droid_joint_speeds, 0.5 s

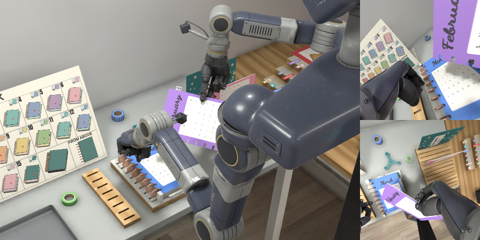R joints 21 78 -79 70 81 -93 104, 520 -40 1048, -37 58 -73, 41 -60 -69, 0, tips 15 41 124, 24 53 125, 5 53 125, -11 43 56, -22 41 51. L joints -1 15 -3 91 -1 -68 3, 537 177 907, 0 0 -100, -100 1 0, 0, tips 21 -44 80, 18 -47 124, 6 -44 75, -10 -40 66, -22 -38 60. Torso joints 692. Base. Camera -526 851 2049, 62 -48 -62, -59 -81 3

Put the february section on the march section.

[0.05, -0.58, 0.13, -0.13, -0.06, 0.57, 0.46, 1.00, 0.000, 0.000, 0.000, 0.000, 0.000, 0.000, 0.000, 0.000, 0.000, 0.000, 0.000, 0.000, 0.000, 0.000, 0.000, 0.00, 0.00, 0.00, 0.00, 0.00, 0.00, 0.00, 1.00, 0.000, 0.000, 0.000, 0.000, 0.000, 0.000, 0.000, 0.000, 0.000, 0.000, 0.000, 0.000, 0.000, 0.000, 0.000, 0.000, 0.000, 0.000, 0.000]
